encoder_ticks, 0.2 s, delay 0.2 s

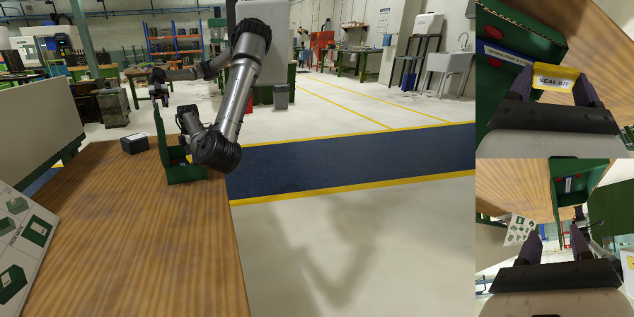R joints 53 47 -62 98 108 -71 -65, 492 -157 1063, -18 71 -68, -97 -24 1, 50. L joints 19 42 -58 131 38 -100 96, 288 168 915, 0 0 -100, -46 89 0, 69. Torso joints 472. Base. Camera 77 1099 1332, 3 -90 -43, -100 -1 -6
2654,2578,1347,3164,3276,1244,1305,50,2263,2522,1383,3534,2481,905,3144,69,472,0,0,2048

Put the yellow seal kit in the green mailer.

2654,2578,1347,3165,3276,1245,1306,50,2330,2407,1313,3466,2470,871,3048,59,471,0,0,2048
